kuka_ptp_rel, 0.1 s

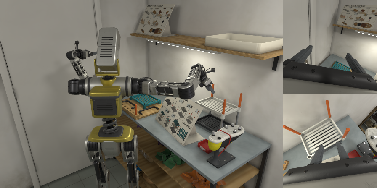R joints 80 130 -70 111 71 -78 56, 174 -682 350, 16 -56 -81, -96 -29 1, 42. L joints 63 -2 20 124 31 -109 -18, 491 220 575, 90 -43 -7, -43 -90 -7, 110. Torso joints 482. Base. Camera -1224 -275 914, 92 5 -38, 4 -100 -3

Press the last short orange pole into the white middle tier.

R: PTP_REL {A1 -0.31, A2 -1.05, A3 0.56, A4 2.90, A5 0.47, A6 -0.26, A7 0.68}
